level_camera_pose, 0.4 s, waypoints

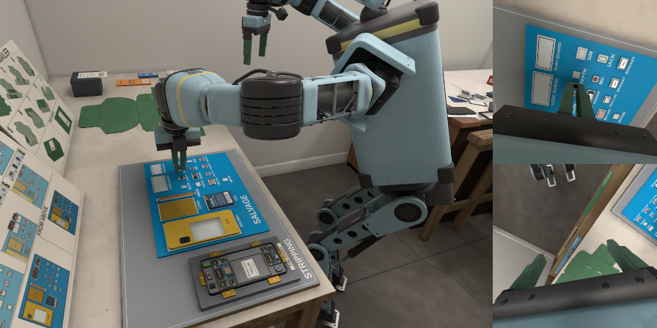R 41 247 986, 0 100 0, -42 0 -91, 110. L -159 474 680, -1 100 5, 94 0 35, 7. Base. Camera 518, 3 56 83, 100 -5 0
R510562496500600500458500409110 L460618420499600505594500535007 B500500500

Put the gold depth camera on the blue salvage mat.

L459620423498600505594500534007
